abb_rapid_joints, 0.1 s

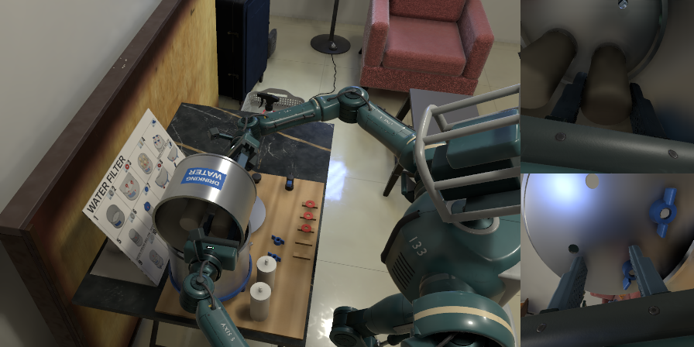R joints 93 48 -101 78 10 61 -42, 540 -109 1043, 0 100 2, 54 1 -84, 49. L joints 78 38 -79 84 -22 46 -78, 532 -1 1010, 1 -99 -12, -100 -1 2, 46. Torso joints 295. Base. Camera 333 682 1836, 12 -72 -69, -98 -20 3
T_ROB_R: MoveAbsJ [93.5,48.0,-101.2,78.1,9.7,60.9,-42.4], vmax, fine, tool0;
T_ROB_R: g_MoveTo 49.2;
T_ROB_L: MoveAbsJ [78.5,37.6,-78.9,83.6,-22.4,45.5,-77.9], vmax, fine, tool0;
T_ROB_L: g_MoveTo 46.2;
Set_torso [295.4];
Set_base [0.0,0.0,0.0];

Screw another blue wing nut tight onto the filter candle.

T_ROB_R: MoveAbsJ [91.6,48.8,-101.1,79.9,9.0,59.9,-44.7], vmax, fine, tool0;
T_ROB_R: g_MoveTo 50.1;
T_ROB_L: MoveAbsJ [78.1,37.6,-78.4,83.5,-22.0,45.8,-78.4], vmax, fine, tool0;
T_ROB_L: g_MoveTo 36.4;
Set_base [0.0,-0.1,0.0];
